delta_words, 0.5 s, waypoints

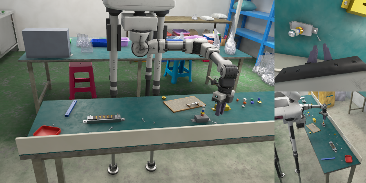R 442 583 968, 1 100 -1, 83 0 56, 19. Base. Camera 1502, 2 44 90, 100 -4 0

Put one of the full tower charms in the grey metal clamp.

R down 54 away 1 tipnear 1
